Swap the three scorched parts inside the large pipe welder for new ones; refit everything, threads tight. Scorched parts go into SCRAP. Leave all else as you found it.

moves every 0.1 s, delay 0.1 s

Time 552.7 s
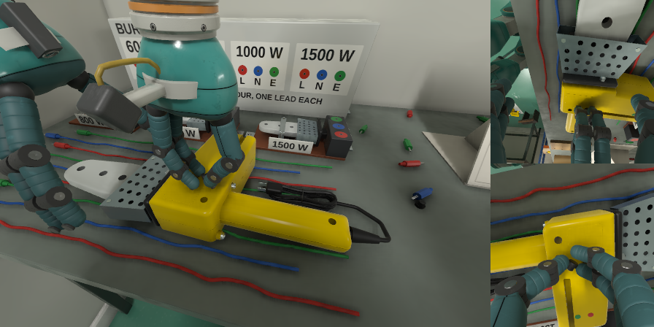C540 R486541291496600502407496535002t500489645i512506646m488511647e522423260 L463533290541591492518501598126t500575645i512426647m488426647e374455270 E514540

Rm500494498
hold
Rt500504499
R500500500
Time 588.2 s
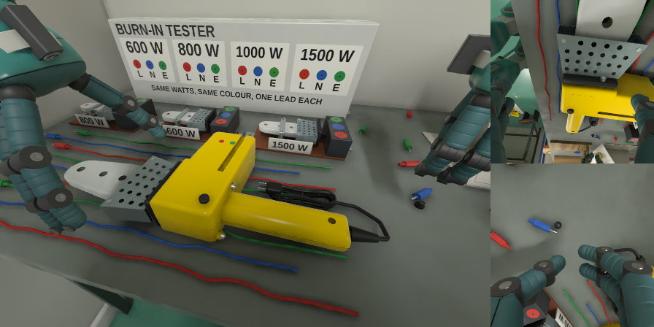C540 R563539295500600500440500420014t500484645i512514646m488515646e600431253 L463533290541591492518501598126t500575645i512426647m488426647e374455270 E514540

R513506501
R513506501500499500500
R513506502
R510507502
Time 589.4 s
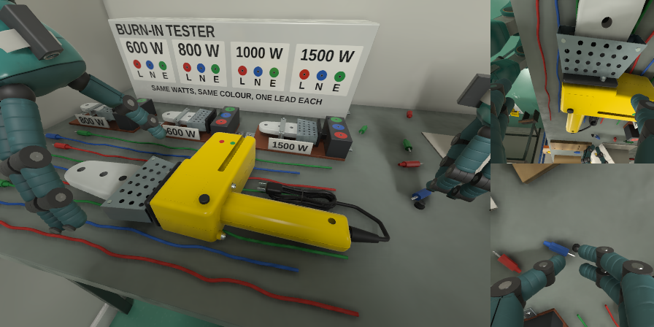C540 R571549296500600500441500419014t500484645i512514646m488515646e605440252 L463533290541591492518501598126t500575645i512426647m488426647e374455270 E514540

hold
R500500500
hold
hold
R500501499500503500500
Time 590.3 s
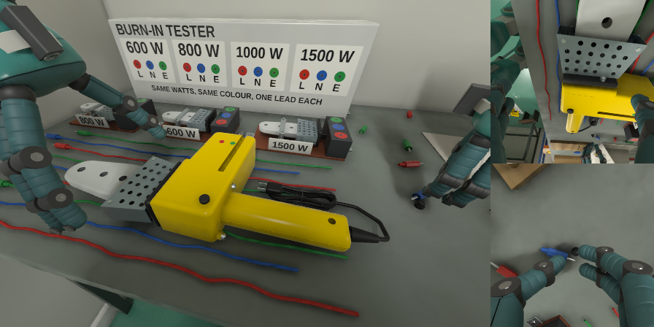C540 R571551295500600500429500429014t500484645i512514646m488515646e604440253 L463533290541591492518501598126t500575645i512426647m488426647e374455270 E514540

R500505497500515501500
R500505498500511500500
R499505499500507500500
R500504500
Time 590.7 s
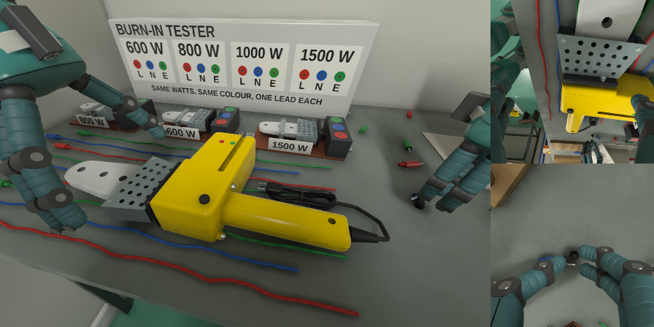C540 R571553294500600500418500443014t500484645i512514646m488515646e604441253 L463533290541591492518501598126t500575645i512426647m488426647e374455270 E514540

R500504500500502500500
R500503499
hold
hold
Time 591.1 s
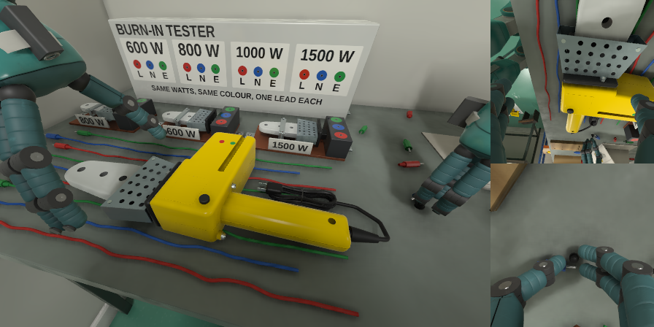C540 R571554294500600500417500445014t500484645i512514646m488515646e604442254 L463533290541591492518501598126t500575645i512426647m488426647e374455270 E514540

hold
R500503500
R499506500e501507502
R499507500e503510501
R500506501e503509500
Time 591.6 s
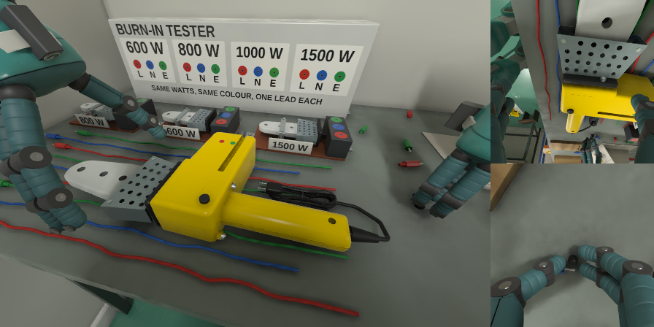C540 R570557294500600500417500444014t500484645i512514646m488515646e604444254 L463533290541591492518501598126t500575645i512426647m488426647e374455271 E514540

R500504501e501506500
R500503500
R500503500
R500503500
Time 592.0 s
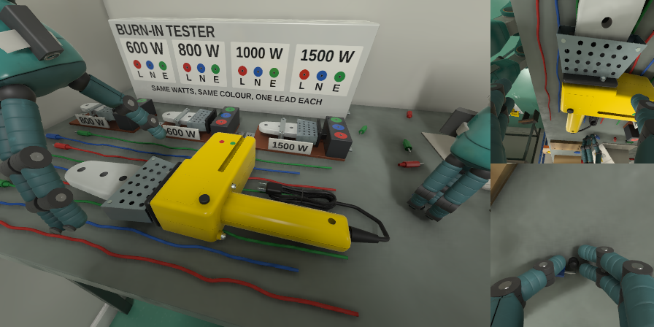C540 R570558294500600500417500444014t500484645i512514646m488515646e605446254 L463533290541591492518501598126t500575645i512426647m488426647e374455270 E514540

R500502500
hold
hold
R500501500
R500502500
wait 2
R500500500
R499499500i500501501
hold
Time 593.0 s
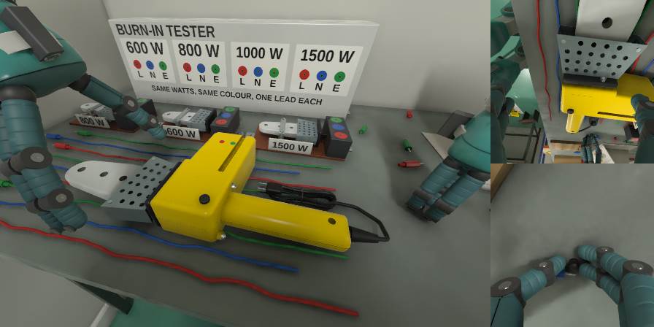C540 R570559294500600500417500444014t500484645i512515647m488515646e605446255 L463534290541591492518501598126t500575645i512426647m488426647e374455270 E514540

R500499500
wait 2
Rt500504500i500495499m500496500
Rt500505500i500494499
Ri500494500m500495500
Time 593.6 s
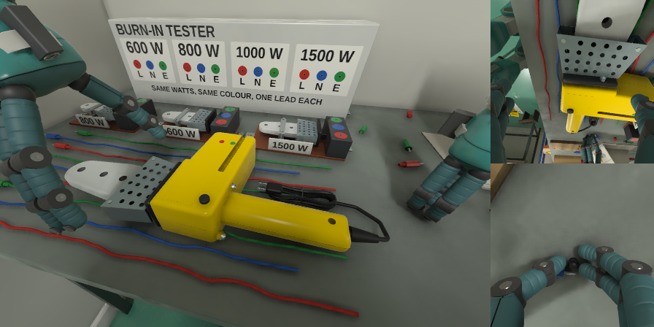C540 R570558294500600500417500444009t500486645i512513647m488513646e605446254 L463533290541591492518501598126t500575645i512426647m488426647e374455270 E514540

Rt500505500i500495500m500495500
Rt500505500i500495500m500495500
Rt500505500i500495500m500495500
Rt500502499i500499499m500498499
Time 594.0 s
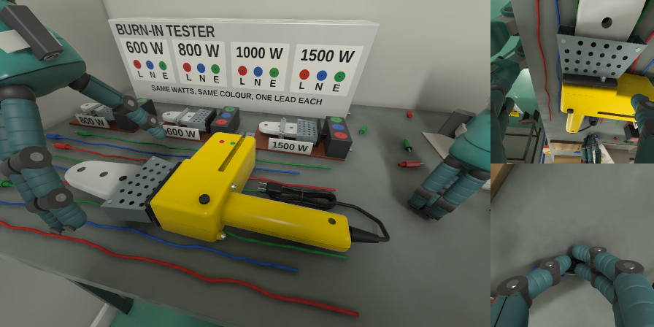C540 R570558294500600500417500444000t500491646i512506647m488510647e605446254 L463533290541591492518501598126t500575645i512426647m488426647e374455270 E514540

Rt500503498i500499499m500497498
hold
Rt500505498i500497499m500494498
hold
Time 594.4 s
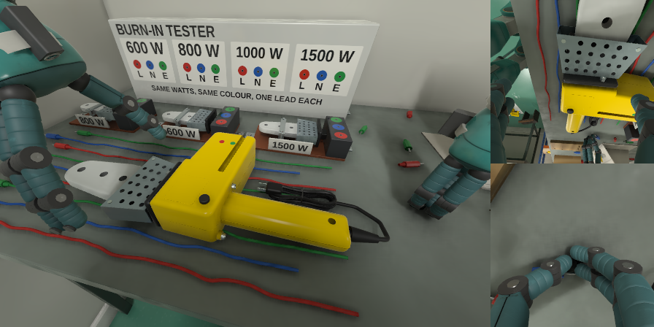C540 R570558294500600500417500444000t500491645i512505646m488510647e605446254 L463533290541591492518501598126t500575645i512426647m488426647e374455270 E514540

hold
R500499500
R500498500
R500498500
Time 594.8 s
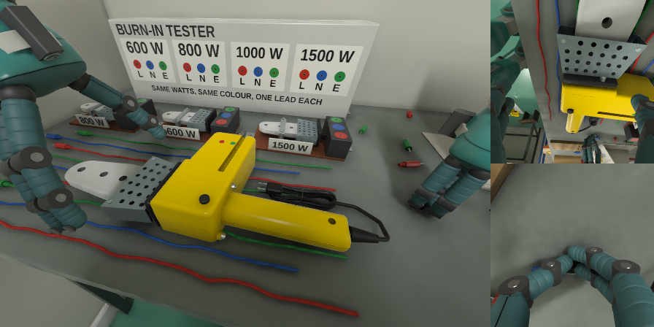C540 R570558294500600500417500444000t500492645i512504645m488510647e605446254 L463533290541591492518501598126t500575645i512426647m488426647e374455270 E514540

R500498500
R500497500
R500496500
R500496501
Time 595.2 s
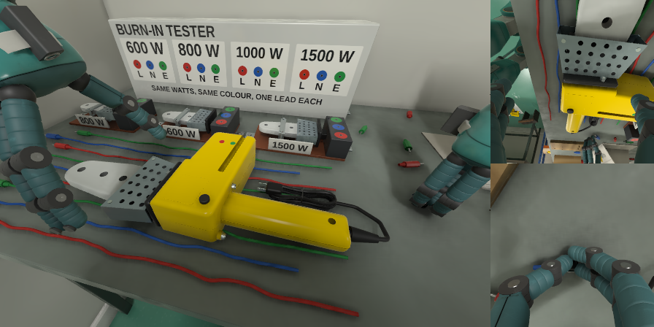C540 R570556294500600500417500444000t500492645i512504645m488510647e605445254 L463533290541591492518501598126t500575645i512426647m488426647e374455270 E514540

R500497501
R500497500
R500497500
R500498500
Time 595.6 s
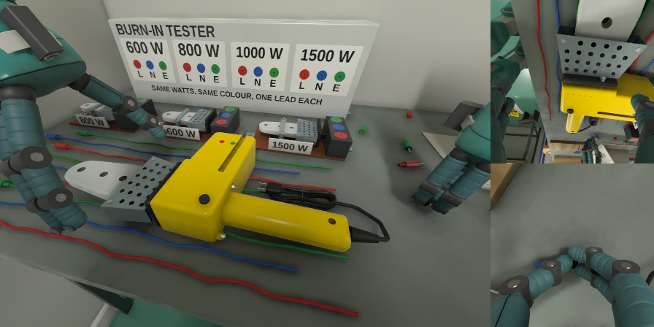C540 R570555294500600500417500444000t500492645i512504645m488510647e605444253 L463533290541591492518501598126t500575645i512426647m488426647e374455270 E514540

hold
hold
R500496499
R499492497
R497490495499500500500
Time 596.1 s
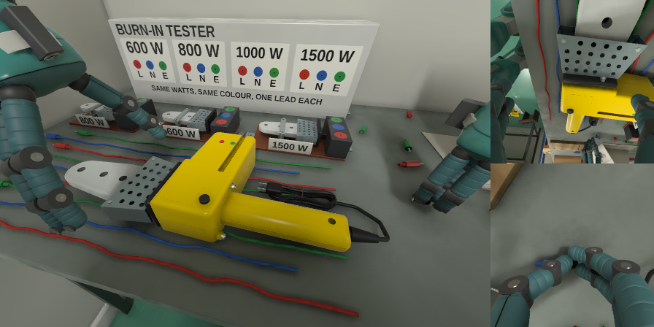C540 R570553293500600500417500444000t500492645i512504645m488510647e606443252 L463533290541591492518501598126t500575645i512426647m488426647e374455270 E514540

R494491491498501501500
R487490485497503503500
R482490479496505505500t500503499m500493497
R480490477495506505500
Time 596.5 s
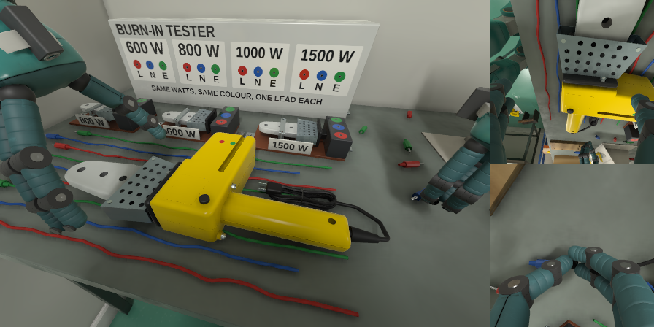C540 R565549287496600496415494448000t500492645i512504645m488510647e607440250 L463533290541591492518501598126t500575645i512426647m488426647e374455270 E514540

R478490477495506505500
R475491478494507506500
R471491479493508507500
R466492480492508507500
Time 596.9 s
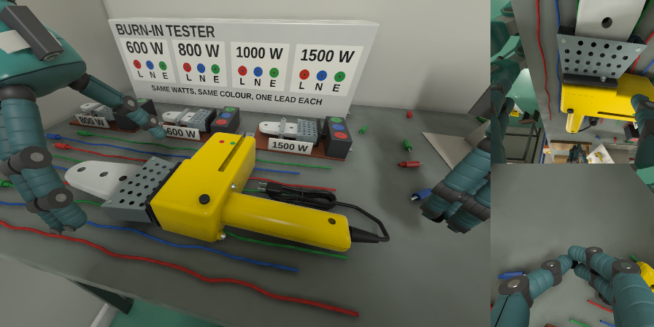C540 R555545278488599489411484457000t500491645i512504645m488509647e607439249 L463533290541591492518501598126t500575645i512426647m488426647e374455270 E514540

R462492482491508507500e491500509
R461493484490509508500e489502511
R460492487491509508500e489505512
R458493495491508506500
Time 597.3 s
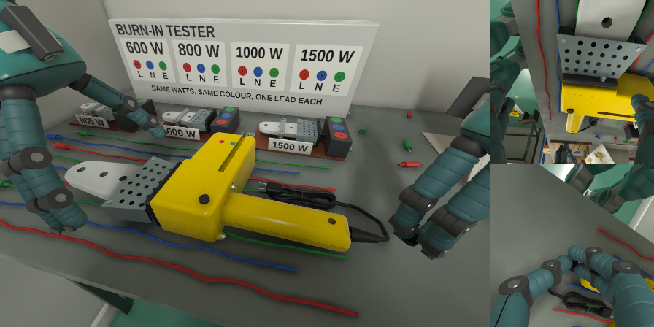C540 R536541270474594478409468474000t500491645i512504645m488509647e603439254 L463534290541591492518501598126t500575645i512426647m488426647e374455270 E514540

R458493504492507505500
R458492510492507505500
R458493511492507505500
R458494512492506505500
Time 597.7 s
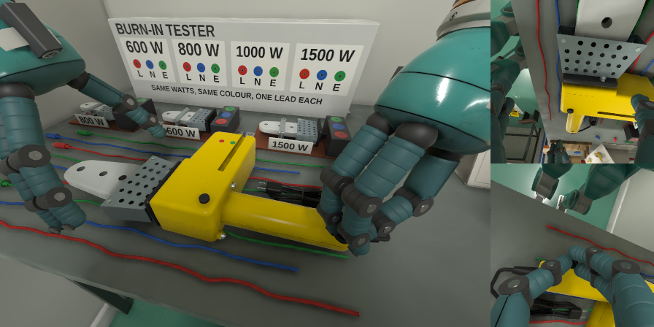C540 R519538272466589470409461487000t500491645i512504645m488509647e593444262 L463533290541591492518501598126t500575645i512426647m488426647e374455270 E514540

R459494513492506505500
R463495516492507505500
R468497519491507505500
R474498522491506505500
